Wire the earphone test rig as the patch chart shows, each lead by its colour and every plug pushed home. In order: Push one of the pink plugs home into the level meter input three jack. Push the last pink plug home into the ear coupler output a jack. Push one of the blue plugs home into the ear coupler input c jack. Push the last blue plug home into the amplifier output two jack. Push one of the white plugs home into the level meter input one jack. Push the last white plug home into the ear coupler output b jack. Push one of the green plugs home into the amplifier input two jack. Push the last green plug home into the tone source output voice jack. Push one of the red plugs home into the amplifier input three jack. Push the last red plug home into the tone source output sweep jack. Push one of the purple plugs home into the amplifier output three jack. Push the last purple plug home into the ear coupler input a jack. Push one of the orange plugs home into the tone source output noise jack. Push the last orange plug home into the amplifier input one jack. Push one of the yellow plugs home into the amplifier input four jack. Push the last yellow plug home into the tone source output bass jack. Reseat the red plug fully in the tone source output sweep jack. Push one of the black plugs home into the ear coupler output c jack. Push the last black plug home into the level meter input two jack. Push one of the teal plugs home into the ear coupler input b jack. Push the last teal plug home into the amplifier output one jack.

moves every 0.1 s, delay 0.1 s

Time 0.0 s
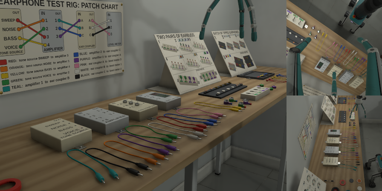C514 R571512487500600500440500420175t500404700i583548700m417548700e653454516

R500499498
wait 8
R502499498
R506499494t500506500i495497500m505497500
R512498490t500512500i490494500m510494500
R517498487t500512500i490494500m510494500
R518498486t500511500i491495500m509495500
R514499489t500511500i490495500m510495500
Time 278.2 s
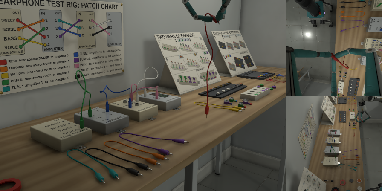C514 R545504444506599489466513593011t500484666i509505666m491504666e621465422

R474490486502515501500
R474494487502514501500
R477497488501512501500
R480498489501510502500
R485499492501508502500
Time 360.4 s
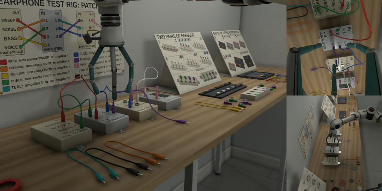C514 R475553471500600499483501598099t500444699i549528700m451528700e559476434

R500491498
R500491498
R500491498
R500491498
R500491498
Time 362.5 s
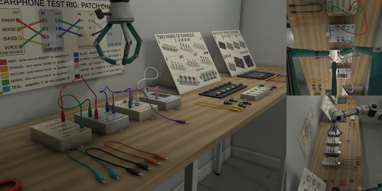C514 R486539472504600496463505593031t500479667i520511668m480511668e566471434

R547533505495475496500t500501500i499500500m501500500e528516506
R547534504495475496500t500506497i494497497m505497497
R546534504495475496500t500501500i498499500m502499500
R546535503495475496500t500504498i495497498m505497498
R546535504495475496500t500508497i491495496m509495496
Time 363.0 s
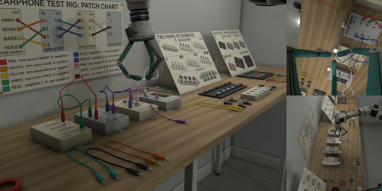C514 R503551474510599493437512577021t500483666i515509667m485509666e576476435

R546534504495476497500t500499501i501500501m499500501
R546533504495476497500m496502503
R543531503496478497500
R537527503497480497500
R528521501497485497500
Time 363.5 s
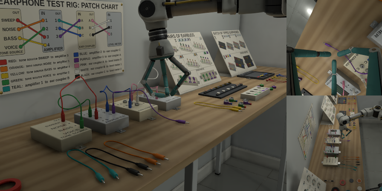C514 R522566476517598490416520550022t500483667i515509667m485508667e589484436

R520514501498489498500
R512508499
hold
hold
hold
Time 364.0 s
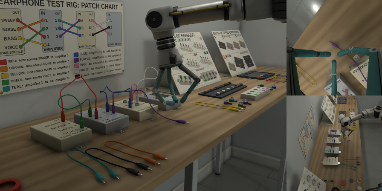C514 R528570477520598490412522541022t500483667i515509667m485508667e592486436

R500498499
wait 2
R501501497
R502504495500501500500
R503511491500502500500e502502500
R504516488500503500500
R505522485500504500500
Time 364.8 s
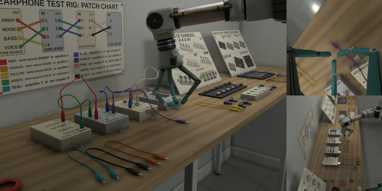C514 R528572476520597490412522542022t500483667i515509667m485508667e592486436

R506524484500504499500
R506524486500504500500
R505522489
R503518493500502500500
R501513496
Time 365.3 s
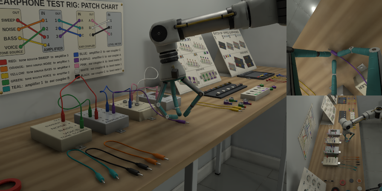C514 R530582471520597489414523546022t500483667i515509667m485508667e595489435

R500509497
R500505498
R500503498
Rt500500501
hold
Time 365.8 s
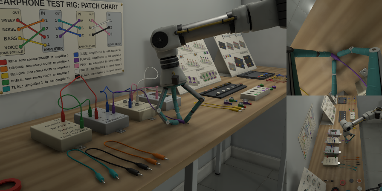C514 R530584470520597489415523547022t500482667i515509667m485508667e595490436

hold
Rt500499501i496498500m504498500
hold
Ri496498500m504498500
Ri496498501m504498501
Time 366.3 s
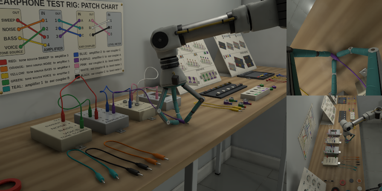C514 R530585470520597489415523547019t500481667i512507667m488507667e595490436

Ri496498501m504498501
Rt500501500i499500500m501500500
Rt500505497i496498497m504499497
Rm504498496
Rt500505498i495497497m505498497
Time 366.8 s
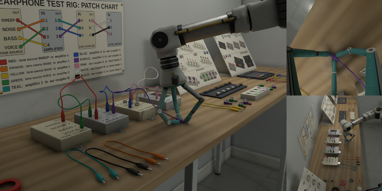C514 R530585470520597489415523547015t500481667i510505667m490505667e595490436

Rt500505499i494497498m505497498
Ri494497497m506497497
Rt500506498i493496496
Ri492496496m507496496
Rt500507497i492495495m508495495
hold
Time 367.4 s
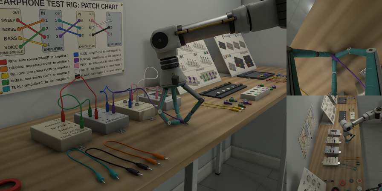C514 R530585470520597489415523547013t500483665i509505666m491505666e595490436

hold
R500499499t500507498i490494495m509495495
R500496499t500508497i489494494m510494494
R499490500501500500500m511494494
R498484500502501501500
R494474502504503503500
R490465503505506504500e506490498
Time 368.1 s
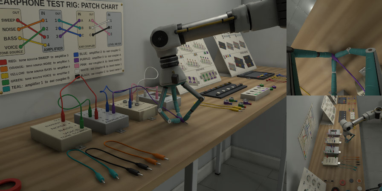C514 R530582471520598490415522547010t500485665i509504666m492504665e596489435

R485455506508509506500e508486497
R480449508510511508500e507483497
R476444510512513510500
R473442510513514511500
R472443511514515511500
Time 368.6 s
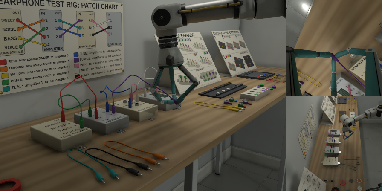C514 R523567474511599498419510558010t500485665i509504666m492504665e598485434

R471445511514515511500
R468452512514515511500
R464461512514515511500
R459473513515516512500i488495493m511496493
R455483513515516512500e481494503
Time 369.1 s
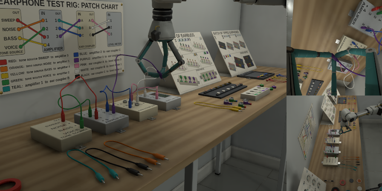C514 R511547480497599516433486573010t500485665i509504666m492504665e598480434

R452491514516516512500
R450496514516516512500
R449499514516516513500
R450501514516516513500
R452504513515515512500
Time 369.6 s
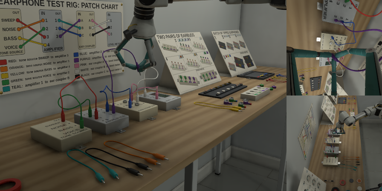C514 R492543488489592537455462580010t500485665i509504665m492504665e589479435

R457508512513513511500e467509503
R466517510511510509500e473509502
R475524509508507507500t500509496i488494494m512494494
R485534507505504504500
R492539506503502502500
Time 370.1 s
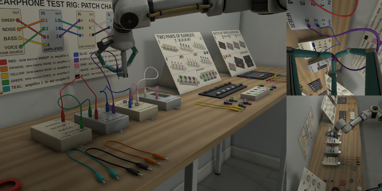C514 R474548495485582555476443579010t500485665i509504665m492504665e575483436

R498542506
R501540506
R503533506
R504526506
R504517505
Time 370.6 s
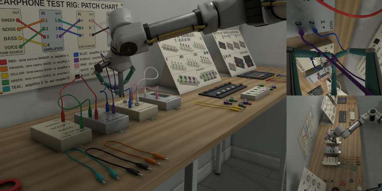C514 R473564498484581556477442578009t500485665i509504665m492504665e574490437

R504509504e500503500
hold
R502501500
hold
hold
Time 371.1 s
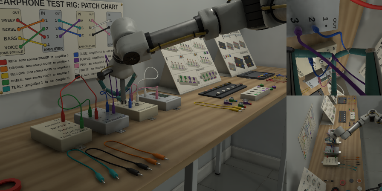C514 R475568499484581556477441578009t500485665i509504665m492504665e574490437

hold
hold
R500499499500500502500
R500501499501500503500
R501504499501500504500
R501506499
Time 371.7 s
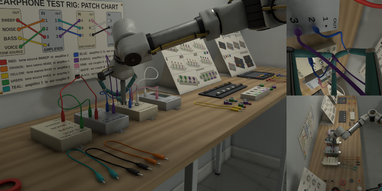C514 R475568500482580557479441578009t500485665i509504665m492504665e575491437

R501506499501501502500
R500506498
R500505497
R501505496
R501506496
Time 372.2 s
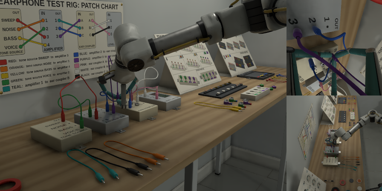C514 R475570500481580558480440577009t500486665i509504665m492504665e576492437

R501508496
R501508497
R501508497
R500505499
hold
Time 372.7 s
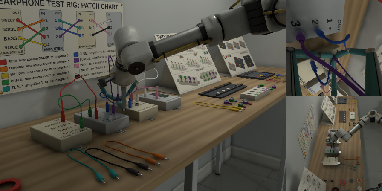C514 R475573499481580557480440577007t500488664i508504665m492504665e576494437

hold
R500499499
hold
hold
hold
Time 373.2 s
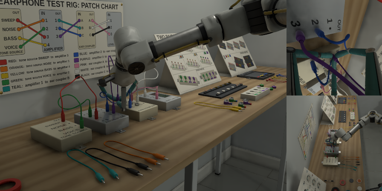C514 R475572499481580557480440577007t500488664i509504665m492504665e576494437

R500498499
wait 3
Rt500507497i487494494
R500500499t500506497i490495495m510495495
R500502499t500501500i497499499m502500499
R501503499t500496502i505504501m495504502
Rt500494503i507505502m493506503
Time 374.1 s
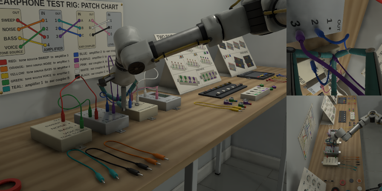C514 R475572499481580557480440577009t500487665i509504666m491504665e576493437

Rt500494503i507505501m492505502
R501501499500500500500t500494503i504502501m496503501
R501501499t500494504m499500500
Rt500493504
R501501499t500493504
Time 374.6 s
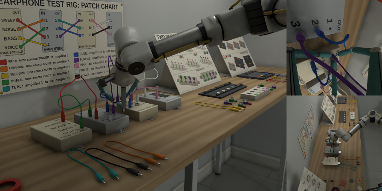C514 R475572499481580557480440577022t500484666i516509667m484509667e576494437

R501501499t500493504i499500500
R501500499t500493504
R501499499t500492504
R501498498498500499500
R501497497495500498500t500493504
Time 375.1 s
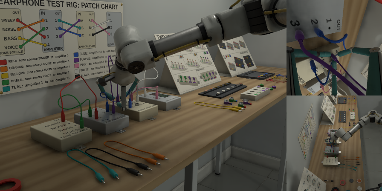C514 R475572499481580557480440578023t500482667i516509667m484509667e576493437

R501495496490500495500
R501493495485500493500
R501491494483500493500t500497501
R501491494484499494500
R500492494488499496500t500504497
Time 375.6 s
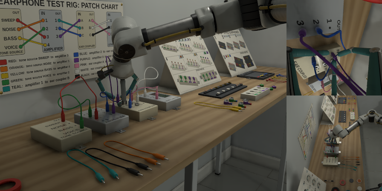C514 R475571497487589544477455586027t500476671i515509667m484509667e572491437

Rt500505497
R500497497497500498500
Rt500502499
hold
R500498498
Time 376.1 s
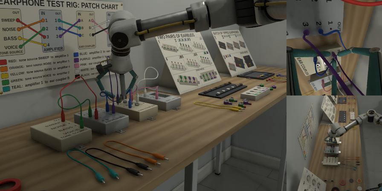C514 R476570496490593536475463589024t500481667i515509667m484509667e569489437

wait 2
Rt500503500i497498500m503498500
Rt500505500i496497500m504498500
Rt500505500i496497500m504498500
Rt500505500i496498500m504498500
Rt500505500i496498500m504498500
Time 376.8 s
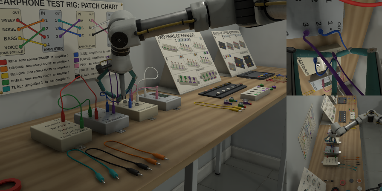C514 R476570496490593536475463589014t500487667i511506667m488507667e569489437

Rt500501500i499500500m501500500
Rt500504498i494497497m505497497
Rm506497497
hold
hold
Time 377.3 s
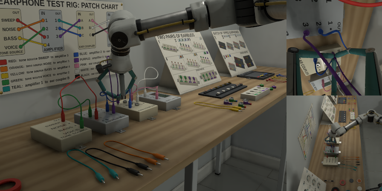C514 R476570496490593536475463589006t500492666i509504667m490505667e569489437

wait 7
R500500499
R500502498
R501505498
R501508498
R501511498t500502499i494498498m506497498e497503500
R501513498i493497498m507497498
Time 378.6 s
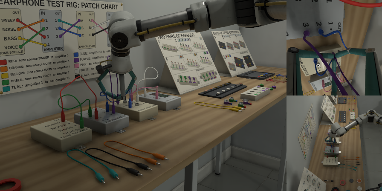C514 R476570496490593536475462589006t500493665i509505666m491505666e569489437

R501513498t500503499i493496497m507496497
R501513499i492496497m508496497
Rt500503499i491495496m509495496
Ri490495495m510495495
Rt500503499i489495495m511494495
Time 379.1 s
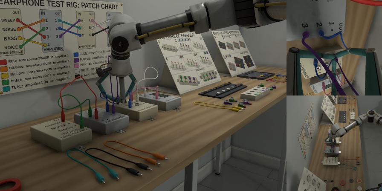C514 R475573496490593536475462589005t500495664i509505667m490505666e568489436

Rt500504498i488494494m512494494
Rm512493494
Rt500504498i487493493m513493493
Rt500505498i486493493m514492493
R501506498
R501507499
hold
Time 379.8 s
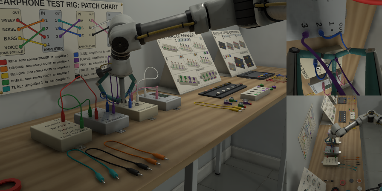C514 R475573496490593536475462589004t500496663i509505667m490505666e568490436

hold
hold
R501508499
hold
R501508499
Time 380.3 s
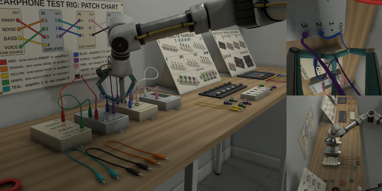C514 R475573496490593536475462589004t500496663i509505666m490505666e568490436

R501509499
hold
hold
Rt500505498i486492492m515492492
hold
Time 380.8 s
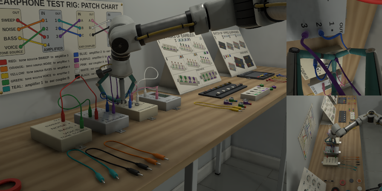C514 R475574496490593536475462589004t500496663i509505667m490505667e568490436

hold
R501503499t500501503i489494497m511494497
R501501499t500485519i505503516m495503516
R501499499t500459534i523514527m477513527
R501497500t500455529i533520526m468520526
R501500500t500453522i530517515m467520516
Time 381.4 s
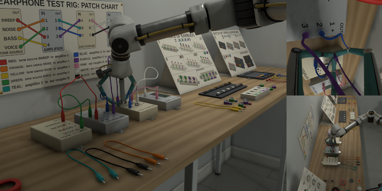C514 R475572496489592537475462589019t500489678i517510684m484509683e568490437

R501507499t500452512i519511506m461524511
R502506498498500499500t500452508i508505502m484509503
R502503497497500498500t500449506i503502501m497502501
R503501499492500497500t500446504m498502499
R503500500485500495500
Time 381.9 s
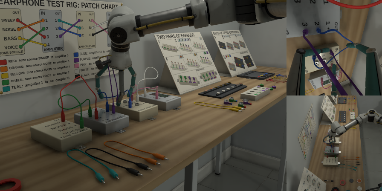C514 R475566496489593536475463589081t500471695i548528699m450528700e568488436

R502499501480500493500m499501499
R501498502477501493500
R499488503478501494500t500506501
R500487501480500495500t500518502
R499490499485500497500t500517502
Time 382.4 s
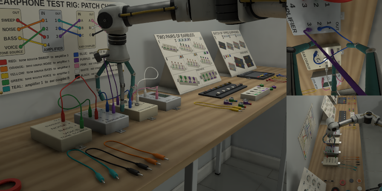C514 R476566496497599513473487595108t500427698i548528700m454525699e554487434

Rm495505500
Rt500503500m495506500
hold
hold
Ri501501500m497505500
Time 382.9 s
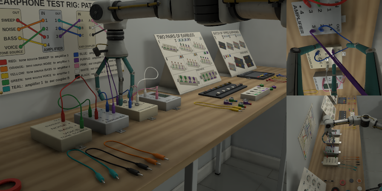C514 R475565496500600500473500596098t500444700i548527700m451527699e542488430

hold
R502493499m497505500
R502491499m497505500
R502489499
R501487499
R501498498500500500500
hold
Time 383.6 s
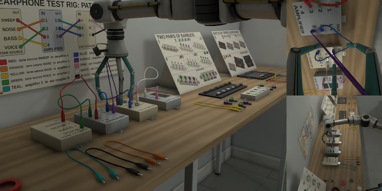C514 R476565496500600500473500596098t500444700i548528700m452528700e543488430

R501500498i501502500
hold
hold
Ri501501499
R501499499t500496500i505503499m493506499
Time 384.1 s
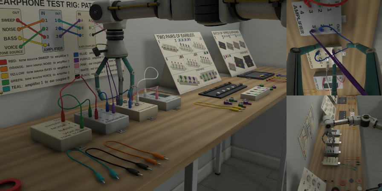C514 R476565495501600501473499596099t500444700i548528700m451529700e543488430

R501501499t500490500i511506499m487509499
R501502500t500487500i516509500m482512499
R502502500i514508500m481513499
Ri510506499m480513498
Rm480514497
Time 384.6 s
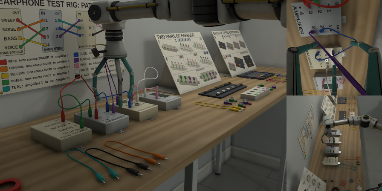C514 R475565495501600501473499596121t500431700i562536700m447530700e541489430

Ri503502499m479514497
R505499501i501501500m478514497
Ri500501500m477515496
R505498502i499500500m477515496
Ri499500500m476515495
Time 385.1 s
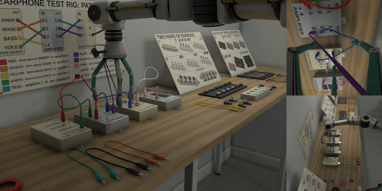C514 R474566495501600501473500596125t500430700i564537699m445532700e542489430

Ri499500500m475516495
R506497502i499500500m474517494
Ri499500500m474517494
Ri499500500m473518493
R506496503i499500500m472518493
Ri499500500
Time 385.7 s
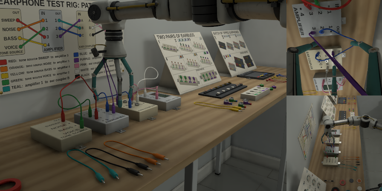C514 R474565494500600500473500596124t500430700i561535699m444533700e542489430

Rm471518493
Rm471519492
Rm470519492
hold
Rm469519491
Rm469520491
hold
R507494504m469520491
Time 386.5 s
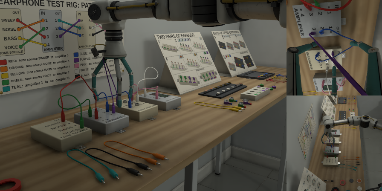C514 R474565494500600499473500596124t500430700i560534700m442533700e542489430

R508492504i501501500m468520491
R508489504
R502499498500500500500m468521490
Rm467521490
hold
R504499501
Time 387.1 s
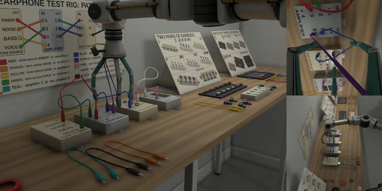C514 R473565493499600499472501596127t500430700i560534700m438536699e542489430

Rm473517492
Ri502501499m474516492
Rt500497500i505503500m472517492
R506500503t500492500i511506499m467520490
R506502503t500487500i517510499m462523488
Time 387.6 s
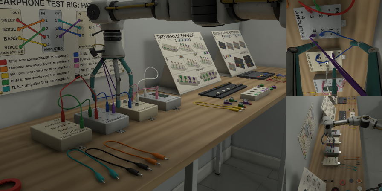C514 R473565493500600499472501596132t500428700i561535700m435537699e541489430

R506503504t500486500i520512498m460524487
Ri519512497
Ri517510496
R508503506i515509495
R508502506i515509495
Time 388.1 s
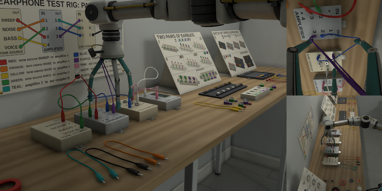C514 R472565492501600500472500596155t500413700i574543701m431540701e541489430

Rm463522484
R508501506i515509495m462522484
Ri514508494m462523483
R508500506i514508494m461523483
hold
R508499506i514508494m460523482
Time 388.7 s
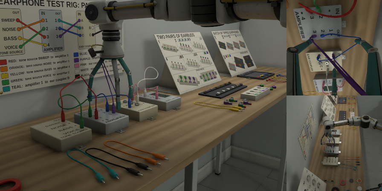C514 R472565492501600500472500596157t500413700i575544700m431541701e541489430

hold
R508499506m459523481
Ri514507494
R508499506m458523480
hold
